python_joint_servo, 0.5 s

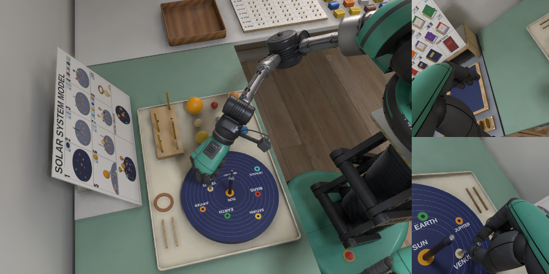R joints 55 40 -48 102 46 -64 21, 588 -115 86, 7 5 -100, 90 44 8, 0, tips 16 37 124, 16 54 126, 7 44 70, -10 41 62, -21 39 56. L joints 71 76 -25 136 81 -99 52, 404 252 320, 0 -1 -100, -100 -1 0, 96, tips 15 12 123, 21 -106 124, 4 -106 125, -12 -107 122, -28 -104 102. Torso joints 203. Base. Camera 717 257 911, -17 -52 -84, -94 34 -2
right.servo_j([0.968, 0.705, -0.839, 1.778, 0.799, -1.125, 0.362])
right.gripper.move(0.000)
right.move_thumb(0.016, 0.037, 0.124)
right.move_index(0.016, 0.054, 0.126)
right.move_middle(0.007, 0.044, 0.070)
right.move_ring(-0.010, 0.041, 0.062)
right.move_little(-0.021, 0.039, 0.056)
left.servo_j([1.243, 1.319, -0.435, 2.372, 1.407, -1.735, 0.904])
left.gripper.move(0.096)
left.move_thumb(0.015, 0.012, 0.123)
left.move_index(0.021, -0.106, 0.124)
left.move_middle(0.004, -0.106, 0.125)
left.move_ring(-0.012, -0.107, 0.122)
left.move_little(-0.028, -0.104, 0.102)
torso.move(0.203)
base.move(0.000, 0.000, 0.000)

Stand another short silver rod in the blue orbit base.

right.servo_j([0.964, 0.700, -0.843, 1.765, 0.799, -1.117, 0.357])
right.move_thumb(0.015, 0.040, 0.123)
right.move_index(0.017, 0.050, 0.125)
right.move_little(-0.021, 0.039, 0.057)
